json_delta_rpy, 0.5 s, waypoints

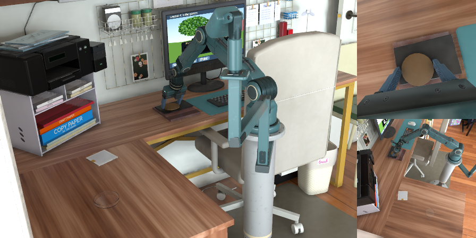R 490 -460 43, 33 -31 -89, -68 -73 0, 83. Camera -127 1461 851, 26 -88 -41, -96 -27 -5

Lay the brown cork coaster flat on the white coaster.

{"arm": {"position": {"x": 23.2, "y": 78.1, "z": 58.2}, "rotation": {"roll": -0.1, "pitch": -0.1, "yaw": 6.8}, "grip": 0.72}}
